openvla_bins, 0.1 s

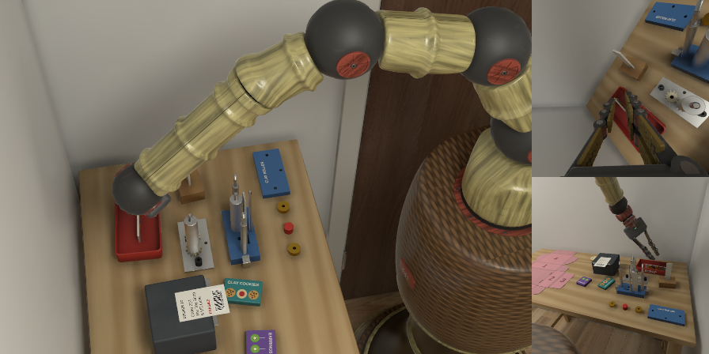R -226 29 1574, -8 3 100, 70 71 3, 20. Camera 1359, 0 -62 -78

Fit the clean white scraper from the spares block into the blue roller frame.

132 119 129 115 134 163 39
